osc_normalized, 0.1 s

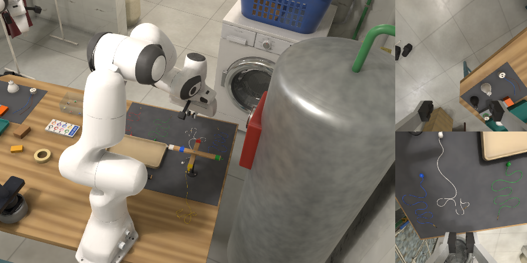R 587 -456 128, -1 0 -100, 11 99 0, 13. L 722 419 227, 6 -2 -100, -62 -79 -2, 80. Camera -525 -775 1218, 68 17 -72, 32 -95 7

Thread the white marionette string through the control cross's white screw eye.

[0.003, 0.003, -0.060, -0.042, -0.021, -0.271, 0.67, 0.000, 0.000, 0.000, 0.000, 0.000, 0.000, -1.00]
